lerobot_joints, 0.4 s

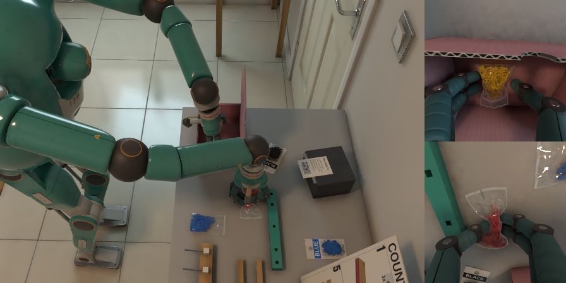R joints 82 32 -74 40 84 -75 -151, 623 -213 16, 0 -1 -100, -100 9 0, 14, tips 0 -16 144, 12 15 145, -12 16 145. L joints 88 20 -82 67 72 -73 -21, 532 -26 22, 15 1 -99, -1 100 0, 47, tips 0 33 145, 12 -31 147, -12 -31 147. Torso joints 466. Base. Camera 543 -802 1073, -2 60 -80, 100 3 0
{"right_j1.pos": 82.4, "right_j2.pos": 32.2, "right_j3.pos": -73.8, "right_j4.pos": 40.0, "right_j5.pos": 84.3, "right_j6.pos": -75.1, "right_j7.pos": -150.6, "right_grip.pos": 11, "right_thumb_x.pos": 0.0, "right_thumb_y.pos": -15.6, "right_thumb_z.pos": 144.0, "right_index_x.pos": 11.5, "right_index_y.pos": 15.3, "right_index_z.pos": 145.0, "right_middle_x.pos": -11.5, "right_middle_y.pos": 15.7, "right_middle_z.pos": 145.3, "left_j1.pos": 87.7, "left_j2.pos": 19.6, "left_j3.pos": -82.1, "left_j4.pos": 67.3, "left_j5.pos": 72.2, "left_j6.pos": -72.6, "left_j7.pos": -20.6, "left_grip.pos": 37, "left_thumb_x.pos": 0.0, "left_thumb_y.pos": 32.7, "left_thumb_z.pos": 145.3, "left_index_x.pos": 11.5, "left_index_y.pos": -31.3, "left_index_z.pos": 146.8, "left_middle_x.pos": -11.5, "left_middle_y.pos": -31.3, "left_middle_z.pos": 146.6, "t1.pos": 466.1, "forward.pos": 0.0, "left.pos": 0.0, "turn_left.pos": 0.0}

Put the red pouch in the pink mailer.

{"right_j1.pos": 84.7, "right_j2.pos": 36.6, "right_j3.pos": -73.8, "right_j4.pos": 47.5, "right_j5.pos": 85.2, "right_j6.pos": -78.4, "right_j7.pos": -145.9, "right_grip.pos": 0, "right_thumb_x.pos": 0.0, "right_thumb_y.pos": -11.7, "right_thumb_z.pos": 142.8, "right_index_x.pos": 11.5, "right_index_y.pos": 13.3, "right_index_z.pos": 145.0, "right_middle_x.pos": -11.5, "right_middle_y.pos": 12.7, "right_middle_z.pos": 145.3, "left_j1.pos": 90.5, "left_j2.pos": 22.2, "left_j3.pos": -80.3, "left_j4.pos": 72.4, "left_j5.pos": 73.6, "left_j6.pos": -76.4, "left_j7.pos": -18.5, "left_grip.pos": 37, "left_thumb_x.pos": 0.0, "left_thumb_y.pos": 32.8, "left_thumb_z.pos": 145.3, "left_index_x.pos": 11.5, "left_index_y.pos": -31.5, "left_index_z.pos": 146.4, "left_middle_x.pos": -11.5, "left_middle_y.pos": -31.1, "left_middle_z.pos": 146.6, "t1.pos": 465.6, "forward.pos": 0.0, "left.pos": 0.0, "turn_left.pos": 0.0}
